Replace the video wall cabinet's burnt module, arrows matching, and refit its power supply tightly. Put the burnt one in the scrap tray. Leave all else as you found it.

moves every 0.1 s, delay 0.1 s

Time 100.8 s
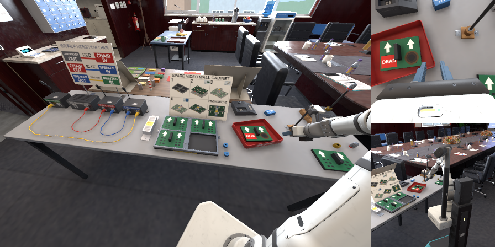C545 R650631361502584555600500496034e594529277

R547500474500502500500
R547500474500503500500
R547500474
R547500475500502499500
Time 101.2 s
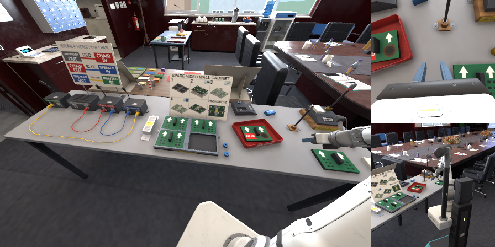C545 R670631350504583555600501492034e605533273

R547500475500503499500
R546500474500503500500
R545501474500502500500
R542505477500502500500
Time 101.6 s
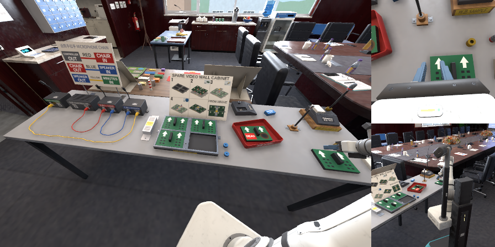C545 R688631340506583555599500489034e613538270

R529512484500502499500
R516517492501502499500
R506514497
R502508499500501500500
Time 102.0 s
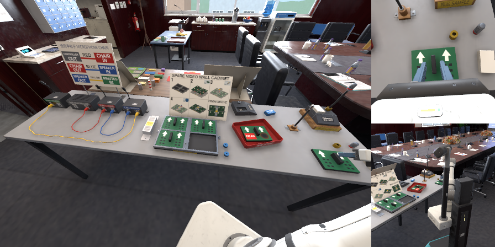C545 R702637333507583555599500487034e622546268

R500503500
R499501500
hold
hold
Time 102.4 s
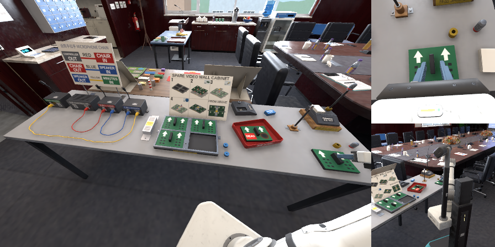C545 R702638333508583555599500486034e622546268

hold
R500500501
R500501502
R499503503500499500500
R499504504
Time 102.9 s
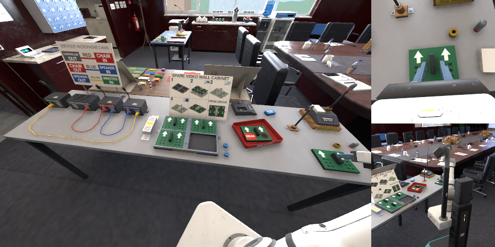C545 R702638333508583555599500486034e622546269

R499503505
R499503504
R499504503500499500500
R499505501
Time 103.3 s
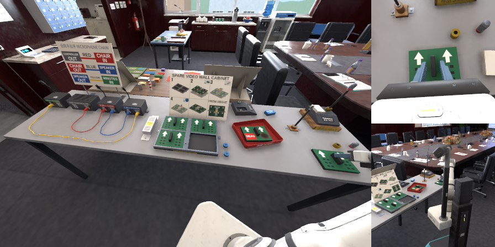C545 R701640335507583555599500487034e623547270

R500505501
R500506500
R500506500
R500506499
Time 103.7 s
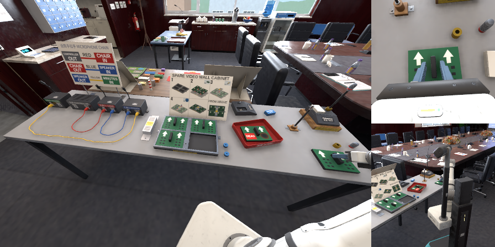C545 R701642335507583555599500488034e623548270

R500505499
R500505500
R500505500
hold
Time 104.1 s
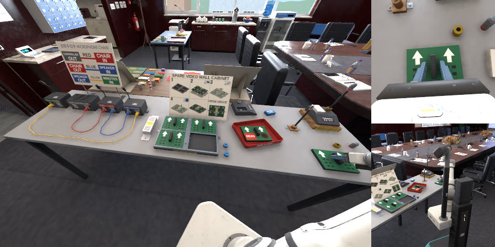C545 R701645335507583555599500488034e624550271

hold
R500500500500500500466
hold
hold
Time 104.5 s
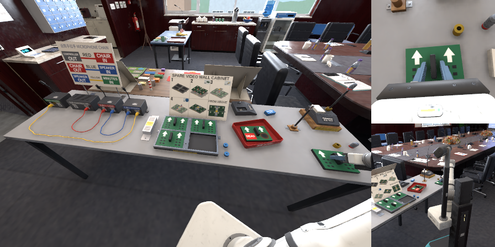C545 R701646335507583555599500488031e625550271

hold
hold
hold
hold
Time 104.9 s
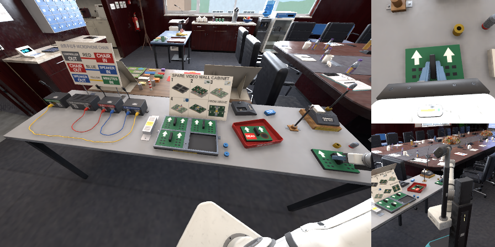C545 R701646335507583555599500488014e625550271

hold
R500488500
R499475500
R496461500
R491455502
